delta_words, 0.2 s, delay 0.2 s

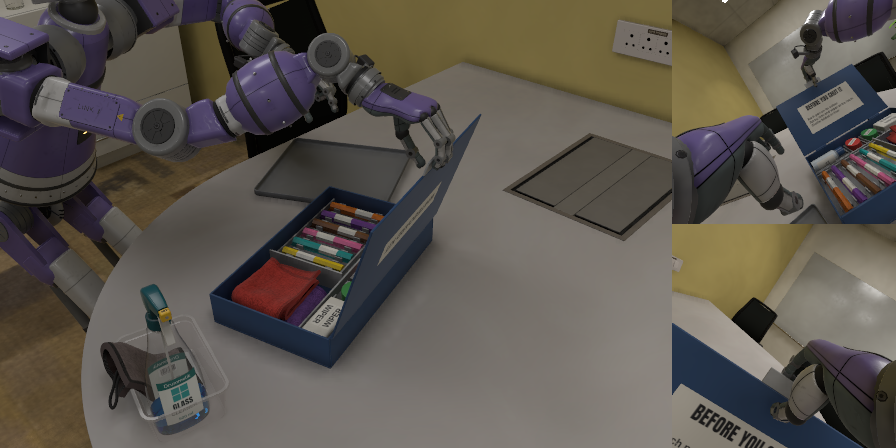R 128 531 963, 31 93 -19, 80 -37 -48, 27, tips 15 26 125, 21 68 126, 4 67 125, -12 68 122. L -60 621 1350, 34 86 -38, -72 50 48, 42, tips 15 -8 124, 15 -86 126, 6 -44 75, -10 -40 66. Base. Camera 847, -2 56 83, 100 4 0

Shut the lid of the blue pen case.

R left 19 up 5 away 12 tipaway 0 close 1i500500499m500501500r500500500 L right 0 close 1t500499500i500500500m500500500r500500500 B500500500
